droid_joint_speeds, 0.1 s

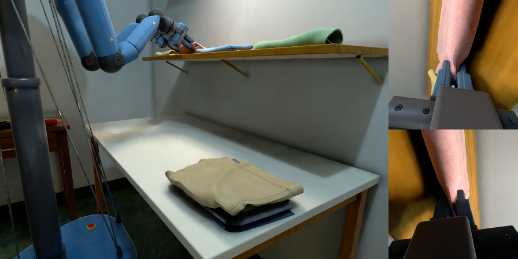R joints -23 10 122 -20 -76 -73, 606 -75 440, 86 0 -51, 51 0 86, 15. L joints -22 10 122 -19 -76 -74, 606 80 440, 86 0 -52, -52 0 -86, 13. Torso joints 835. Base. Camera -87 -1173 350, 52 82 -25, 84 -54 0

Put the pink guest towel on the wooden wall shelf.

[0.01, 0.06, 0.00, 0.08, -0.34, -0.06, 0.89, 0.02, 0.08, -0.01, 0.12, -0.36, -0.04, 0.90, 0.000, 0.000, 0.000, 0.00]
